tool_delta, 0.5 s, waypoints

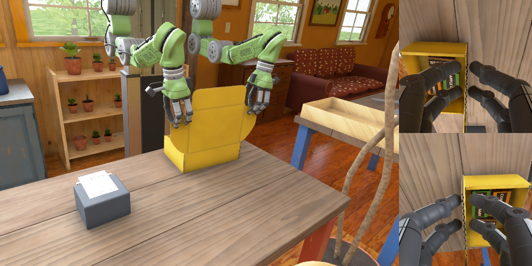R -43 329 808, 13 98 12, -51 -3 86, 8, tips 18 -12 147, 18 12 147, -18 12 147, -18 -13 147. L 218 330 962, -16 98 -6, 51 3 -86, 9, tips 18 12 147, 18 -13 147, -18 -11 147, -18 11 147. Base. Camera 538, 3 41 91, 100 -7 0

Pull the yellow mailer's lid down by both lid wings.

R500500500500500501492t500505500i500493499m500493499r500509499 L500500500500500499491t500493498i500511499m500508498r500492498 B500500500
